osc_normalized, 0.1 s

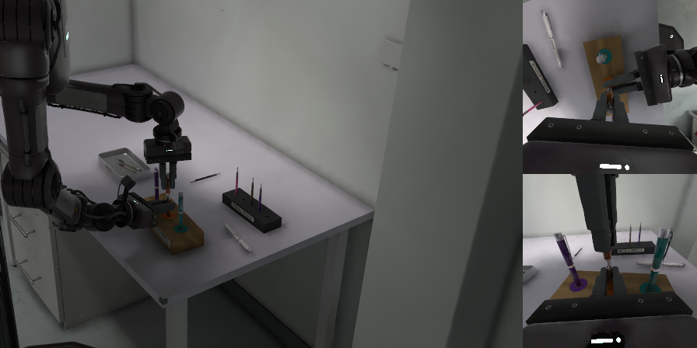R 348 96 75, 84 50 -21, 52 -86 0, 10. L 348 96 138, 0 0 -100, -100 -10 0, 11. Base. Camera 204 -1387 998, 22 85 -48, 97 -22 6

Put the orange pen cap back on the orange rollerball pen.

[0.000, 0.000, 0.000, 0.000, 0.000, 0.000, 0.99, 0.001, 0.001, -0.028, 0.000, 0.000, 0.000, 0.99, 0.000, 0.000, 0.000]
